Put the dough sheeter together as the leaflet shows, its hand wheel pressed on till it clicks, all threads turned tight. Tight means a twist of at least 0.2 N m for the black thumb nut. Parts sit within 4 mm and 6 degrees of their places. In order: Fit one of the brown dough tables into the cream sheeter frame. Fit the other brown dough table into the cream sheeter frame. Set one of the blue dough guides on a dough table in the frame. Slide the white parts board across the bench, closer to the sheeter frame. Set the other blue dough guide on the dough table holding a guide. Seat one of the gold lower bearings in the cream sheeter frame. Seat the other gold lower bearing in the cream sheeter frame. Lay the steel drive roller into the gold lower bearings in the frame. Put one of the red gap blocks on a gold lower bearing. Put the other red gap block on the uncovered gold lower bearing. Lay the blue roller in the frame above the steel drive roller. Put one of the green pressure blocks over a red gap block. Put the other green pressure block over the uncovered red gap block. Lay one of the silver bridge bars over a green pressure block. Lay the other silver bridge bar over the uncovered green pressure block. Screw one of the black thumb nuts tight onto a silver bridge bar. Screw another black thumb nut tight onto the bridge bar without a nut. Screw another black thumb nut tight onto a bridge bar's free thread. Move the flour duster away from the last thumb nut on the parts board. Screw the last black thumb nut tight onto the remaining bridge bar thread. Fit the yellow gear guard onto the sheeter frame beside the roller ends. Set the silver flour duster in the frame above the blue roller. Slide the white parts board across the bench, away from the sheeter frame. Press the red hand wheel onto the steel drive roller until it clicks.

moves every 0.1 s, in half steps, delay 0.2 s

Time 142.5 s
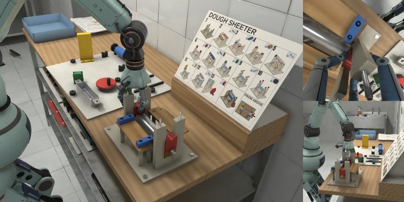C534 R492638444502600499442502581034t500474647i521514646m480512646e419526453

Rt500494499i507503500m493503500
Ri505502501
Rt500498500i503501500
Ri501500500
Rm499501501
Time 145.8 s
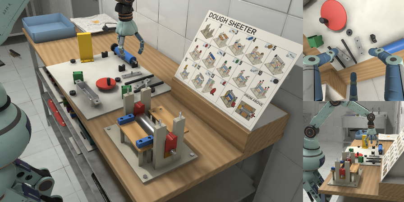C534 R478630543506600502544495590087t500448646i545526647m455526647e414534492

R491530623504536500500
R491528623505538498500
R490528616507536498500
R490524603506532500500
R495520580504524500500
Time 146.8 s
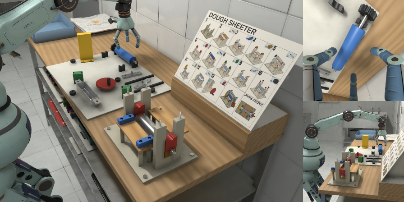C534 R474642592508600505582490556094t500445646i548527646m452528647e417567519

hold
R501516498
R501534498
R500548500
R500550500
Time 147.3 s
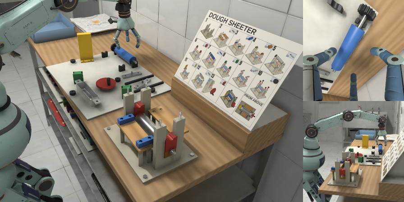C534 R474644591508600506582490556094t500445646i548527647m452528647e417568519

R500540500
R500526500
R500514500
hold
hold
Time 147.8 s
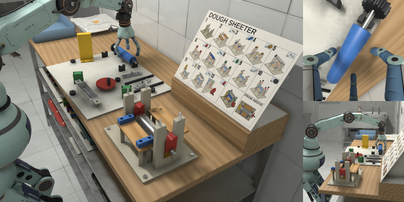C534 R474654591508600506582490556094t500445646i548527647m452528647e418571520

Rt500506500i495497500m504497500
hold
Rm504498500
Rt500505500i496498500m504498500
Rt500499500i496498500m504498500
Rt500499500i496498500m504498500
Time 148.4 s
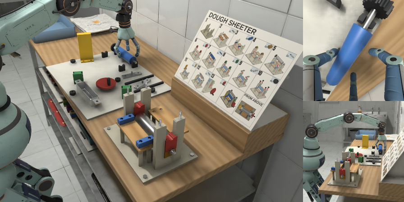C534 R474654591508600506582490556083t500451647i543525647m457525647e418571520

Ri496498500m504498500
Ri496497500m504498500
Ri496497500m504497500
Ri496497500m504497500
Ri496498500m504497500
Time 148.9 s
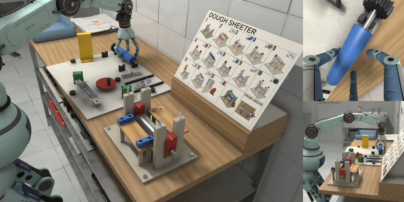C534 R474654591508600506582490556075t500450647i537521647m462522647e418571520

Ri496498500m505498500
Ri495498500m505498500
Ri496498500m505498500
Ri496498500m505497500
Ri496497500m504497500
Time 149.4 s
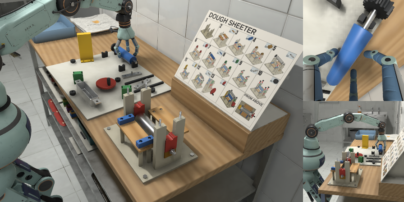C534 R474654591508600506582490556066t500450647i531518647m469518647e418571520

Ri496497500m504497500
Ri496497500m504497500
Ri496498500m505497500
Ri496498500m505498500
Ri496498500m505498500
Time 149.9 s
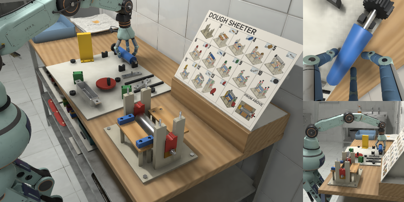C534 R474654591508600506582490556057t500450647i526514647m475514647e418571520

Ri496498500m505497500
Ri496498500m504497500
Ri496498500m505497500
Ri496498500m505497500
Ri496498500m505497500
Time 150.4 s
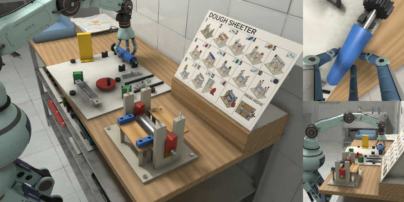C534 R474654591508600506582490556047t500450647i520512647m481511647e418571520

Ri496497500m505497500
Ri496497500m505497500
Ri495497500m505497499
Ri495498500m506496499
Ri495497500m506496499
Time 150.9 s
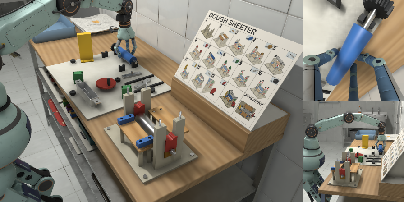C534 R474654591508600506582490556039t500450647i515508647m487508648e418571520

Ri495497499m506496499
Ri495496499m506496499
Ri495496499m506496499
Ri495496500
Ri494496499
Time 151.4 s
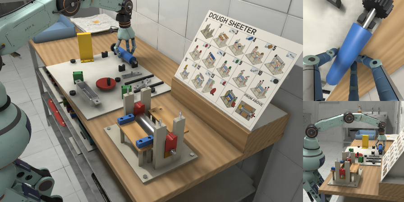C534 R474654591508600506582490556032t500449647i510506647m492506648e418571520

Rt500507500i491494495m510493494
Rt500521497i478486482m524485481
Rt500533492i467480468m534478466
Rt500536490i466479464m536478462
Rt500536489i465479465m536477463
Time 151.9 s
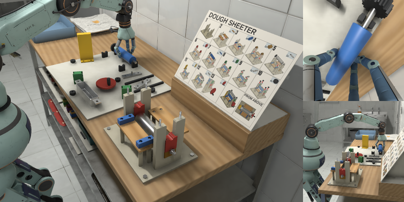C534 R474655591508600506582490556026t500451647i506504646m495504647e418571520

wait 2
R498478499i466479465
R499456497501500503500
R502436488
R507428471503502503500
R513430445502504505500
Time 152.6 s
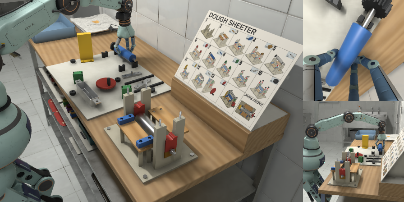C534 R474649591507600506582490556025t500451646i506504646m496504647e418567519

R518436421
R523444395499502504500
R526452382497500503500
R527456375495500502500
R527460373495500502500
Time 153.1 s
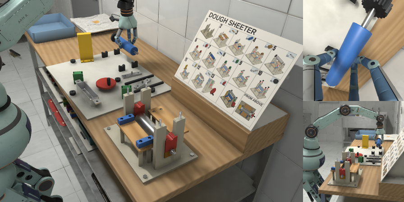C534 R478633571505600507584492554025t500451646i506504646m496504647e417546504

R527462373
R529464374495500502500
R528464376494500504500
R529464374
R528464376495500502500
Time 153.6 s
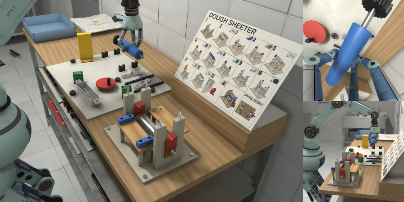C534 R486623536504600504584494555025t500451646i506504646m496504647e416532486

R529466374
R529466374495500502500
R529464374
R528466376495502502500
R528466376
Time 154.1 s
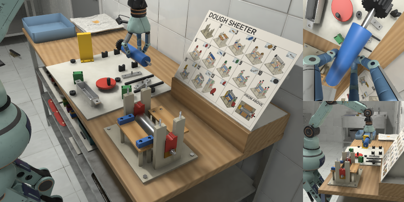C534 R494614502503600501584497555025t500451646i506504646m496504647e414525471

R529468374497500503500
R528468372
R526474371
R525478373499502502500
R525484373
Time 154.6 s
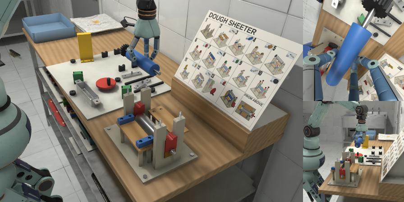C534 R501606467501600499584499555025t500451646i506504646m496504647e417524459

R525492373501502503500
R522506386501502503500
R518520408
R513534439498502499500
R507544464499502497500
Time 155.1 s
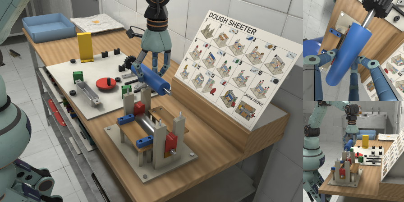C534 R508606432499600501585500553025t500451646i506504646m496504647e424530447

R502546484
R500542496498500499500
R500524500
R500506500
hold
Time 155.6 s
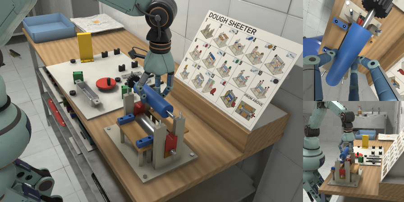C534 R509617427501600500585499553025t500451646i506504646m496504647e427533444

hold
hold
R499514502
R499532502
R500546500
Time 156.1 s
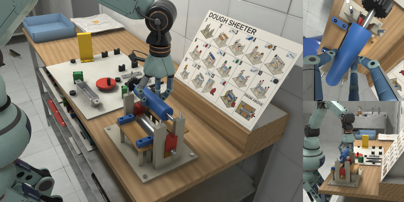C534 R510619427501600500585499553025t500451646i506504646m496504647e427533444

R502550501
R500548500
R500538500
R498522499
hold
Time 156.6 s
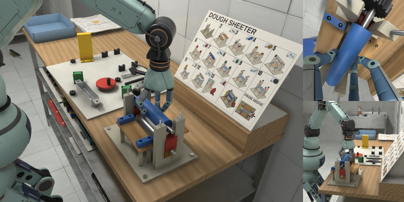C534 R510632427501600500585499553025t500451646i506504646m496504647e431537444

hold
hold
R500496500499502502500
hold
R499500502
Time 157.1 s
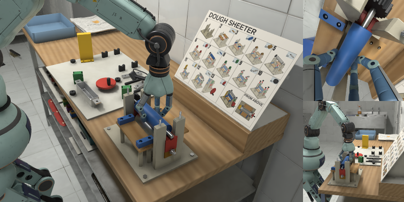C534 R510633427501600500585499552025t500451646i506504646m496504647e431537444

R497504501
R498506499
R500508500
R500506500
hold
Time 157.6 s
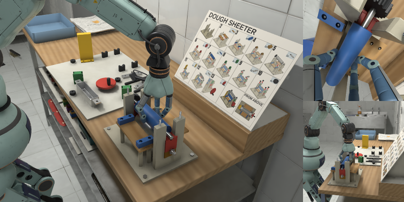C534 R510635427500600500586500552025t500451646i506504646m496504647e432538444

R500496500
hold
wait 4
R500500500t500522496i477486482m524485481
Rt500504500i495497498m505497498
R500500500500500500500t500498500i501501500m499501500
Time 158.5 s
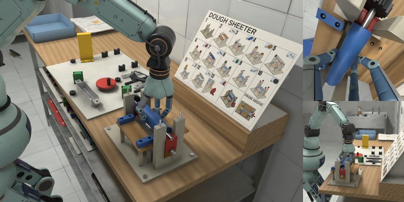C534 R510635427500600500586500552026t500451646i506504646m496505647e432538444

Rt500497500i503501500m497501500
Rt500493500i509505499m491504499
Rt500480499i529516499m472515499
Rt500480500i540522499m460521499
Rt500486500i532517500m466518499
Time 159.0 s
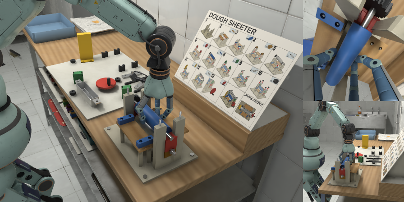C534 R510635427500600500586500552061t500436646i523514647m480513647e432538444

Rt500499500
Rt500506500m492504499
Rt500509500i502501500
Rt500509500
Rt500509500
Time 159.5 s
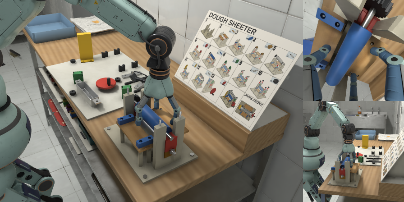C534 R510635427500600500586500552101t500434646i548527647m453527646e432538444

Rt500509500
Rt500506500
R500494500
R500476500
R501456503
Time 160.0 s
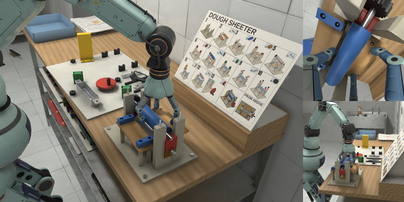C534 R510635427500600500586500552094t500445646i548527647m453527646e432538444

R503438508502500501500
R506432517504500501500i498499500m502499500
R508440529504498501500t500505500i491495500m509495500
R503452542503494503500t500503500i497498500m503498500
R491466550501488503500t500509500i489494499m511493499
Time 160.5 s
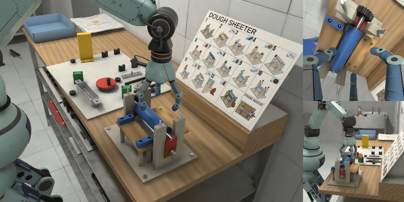C534 R511620430500600502585499552090t500446646i545526647m455526646e429534445

R479478554499484504500t500502500i499500500m500500501
R471486553499482504500t500506500i492496499m507496500
R468494556499478504500t500502500i501500500m499501500
R462500558499476504500i501500500
R462506558499474504500t500501500i499499500m502499500
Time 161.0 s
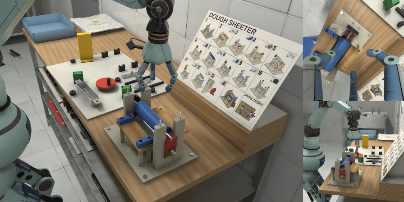C534 R505614445497600501576502565072t500454647i537522646m462522647e424529452

R462512558499474502500t500507499i490494498m510494498
R464520559500472500500t500505500i496498500m504498500
R466526560500470500500t500503500i497498500m503498500
R469530559502468501500t500511498i488493497m512493497
R471534558502468501500t500502500i498499500m502499500
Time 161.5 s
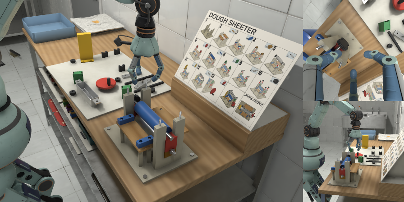C534 R495618461496600498557504582063t500459646i533519646m467519646e417525459

R472536556503468499500t500511498i487493497m513493497
R473538558503468499500t500499501i501501502m499501502
R472542562503466499500t500508499i490494498m510494498
R470550568503460497500t500500501i501500501m499500501
R468554573503456497500t500500501i504502501m496502501
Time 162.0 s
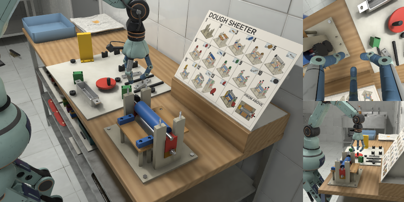C534 R488629477497600499529502596043t500467646i524514645m476514645e415524465

R466556577503454497500m493504502
R470552572501458496500
R477538553501470496500
R484524535503480499500
R494510515
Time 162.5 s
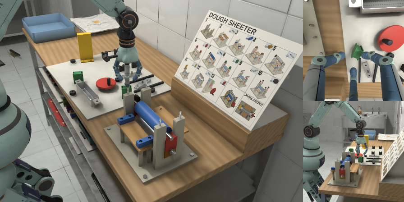C534 R480642496501600499491501600048t500468646i528516646m472516646e415526473

hold
hold
hold
hold
R501514498
R501526498
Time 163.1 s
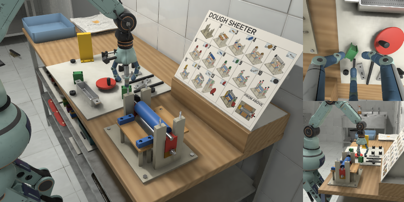C534 R479644498501600500487500599049t500467646i528516646m472516646e415527474

R501536498498502499500
R500538500
R498532499501500498500
R500518500
R500508500
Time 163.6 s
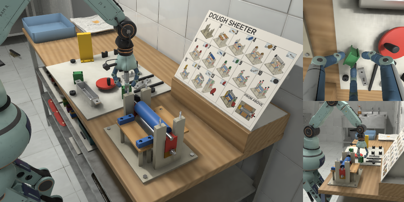C534 R479652498501600500488500599049t500467646i528516646m472516646e419530476

hold
hold
Rt500505500i497498500m504498500
hold
Rt500505500i496498500m504498500
Rt500505500i496498500m504498500
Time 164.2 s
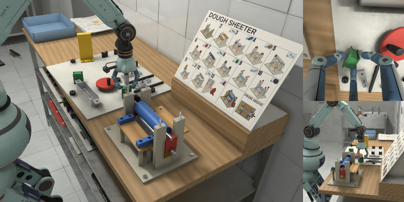C534 R479653498502600500487500599043t500471646i526515646m474515646e420530476

Rt500505500m504498500
Rt500505500i497498500m504498500
Rt500502499i498499499m502499499
Rt500504498i494496498m505496498
Rt500508497i490494496m509493496
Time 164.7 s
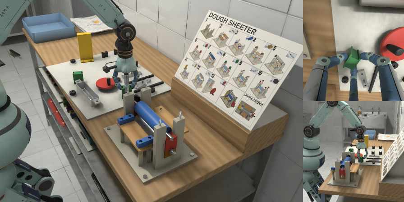C534 R479653498502600500487500599036t500475647i523514647m478514647e420530476

Rt500508497i491494497
Rt500509497
Ri497496499m507493497
hold
Rm506492497
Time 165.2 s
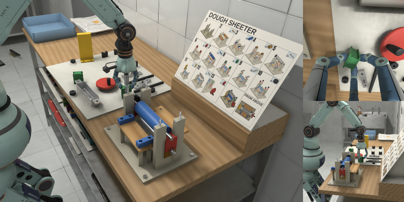C534 R479653498502600500487500599031t500475647i518512645m480513646e420530476

hold
R500498500i498495498
R500482500
R501460496
R505436482500496500500m505491497
R507420464500492500500
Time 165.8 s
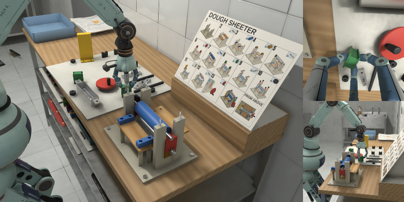C534 R479649498502600500487500599031t500475647i518511645m480513646e418529475

R512410442498490499500
R516406425498486499500i499495499
R520410415497482501500
R523412408497482501500
R523416408498482499500
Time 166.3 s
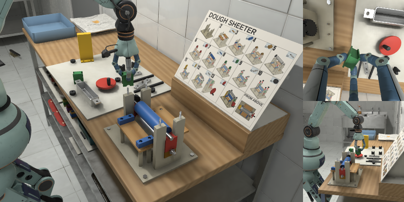C534 R483625481502600500476501597031t500474647i519511645m480512646e408520465

R521418405498480499500
R521426405496480499500
R523434408496482500500i500495499m504491497
R521456422497484501500
R519480439500488500500
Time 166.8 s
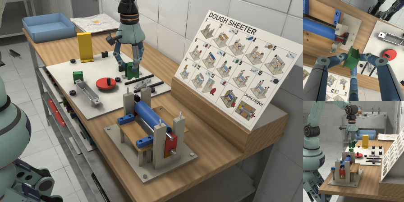C534 R488604455503600498459503591031t500474647i519511645m480512646e404516457

R516506459500492500500
R511526472499494502500
R508538486
R504538495498498499500
R500524500
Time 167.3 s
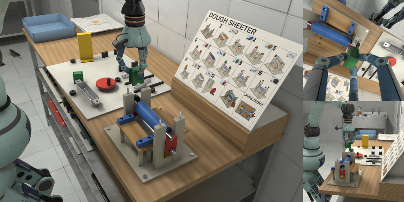C534 R492606445502600499452502588031t500474647i519511645m480512646e408519454

hold
Ri501497500m503493498
R500500500t500508497i502498500m502494498
hold
hold
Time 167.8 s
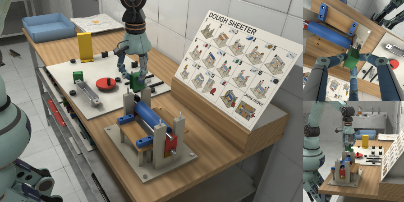C534 R492609444502600498452503588032t500474647i520511645m480512646e409519454

hold
R500502500
R499506502501500498500
R501510503
R501510503
R500512500498500499500
R500512500
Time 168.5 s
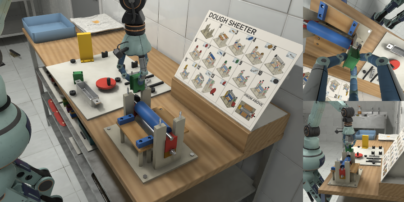C534 R493611445503600498452503588032t500474647i520511645m479512646e409519454

R500510500
R500510500
R500508500
Rt500509497i500496500m503493498
Rt500510496m504493497
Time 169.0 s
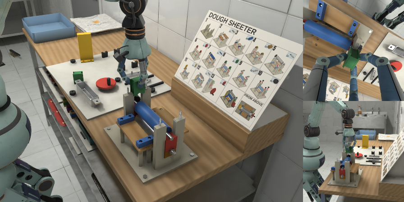C534 R493614445504600497452504588032t500474647i520511645m479512646e410520454

Ri499495499m505492497
hold
R500508500
R500522500m504491497
R500534500
